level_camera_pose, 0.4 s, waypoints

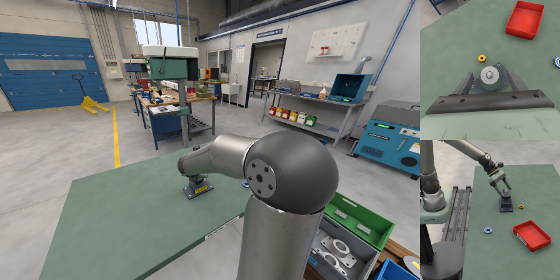R -60 466 557, 6 74 67, 100 0 -8, 77. Camera 569, 0 45 89, 100 0 0
R485617389506574567600500492077

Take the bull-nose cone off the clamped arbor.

R485620390506573568600500492077
